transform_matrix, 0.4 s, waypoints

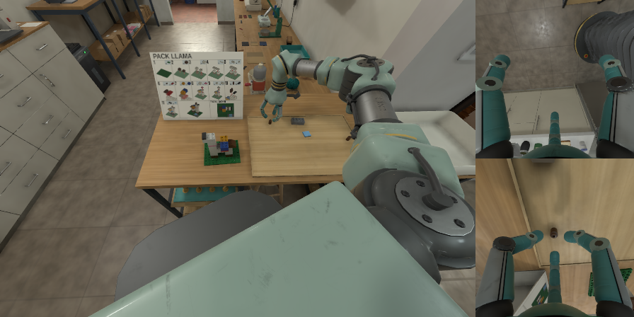R 555 -455 900, -1 1 -100, -49 87 1, 38, tips 0 -29 147, 22 13 147, -23 13 147. L 291 448 1167, 0 0 -100, 0 -100 0, 142, tips 0 82 147, 71 -41 147, -71 -41 147. Base. Head -27 56. Camera 88 -32 1430, 50 -25 -83, -45 -89 0
right matrix: -0.871 -0.492 -0.006 0.555 -0.492 0.871 0.010 -0.455 0.000 0.012 -1.000 0.900; gripper: 0.038; thumb: 0.000 -0.029 0.147; index: 0.022 0.013 0.147; middle: -0.023 0.013 0.147
left matrix: 1.000 0.001 -0.002 0.291 0.001 -1.000 -0.002 0.448 -0.002 0.002 -1.000 1.167; gripper: 0.142; thumb: 0.000 0.082 0.147; index: 0.071 -0.041 0.147; middle: -0.071 -0.041 0.147
base: 0.000 0.000 0.000
head: -0.468 0.978

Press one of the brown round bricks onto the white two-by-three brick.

right matrix: -0.871 -0.492 -0.001 0.556 -0.492 0.871 0.005 -0.459 -0.001 0.006 -1.000 0.896; gripper: 0.025; thumb: 0.000 -0.021 0.144; index: 0.013 0.008 0.144; middle: -0.014 0.008 0.144
left matrix: 1.000 0.001 -0.001 0.291 0.001 -1.000 -0.001 0.448 -0.001 0.001 -1.000 1.167
